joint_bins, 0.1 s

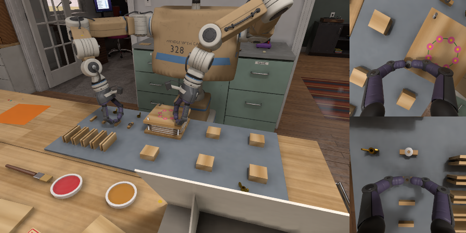R joints 96 43 -103 96 -62 12 145, 421 -226 23, 0 34 -94, 100 0 0, 12, tips 0 -16 130, 0 13 131. L joints 120 6 -127 97 -36 11 -145, 442 36 82, 17 -30 -94, -86 -50 0, 10, tips 0 15 131, 0 -12 132. Torso joints 399. Base. Camera 1066 228 482, -82 -26 -50, -30 95 0

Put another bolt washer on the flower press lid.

130 128 129 129 126 129 130 0 128 128 128 128 128 128 127 128 128 128 128 127 128 0 128 128 128 128 128 128 128 128 128 128
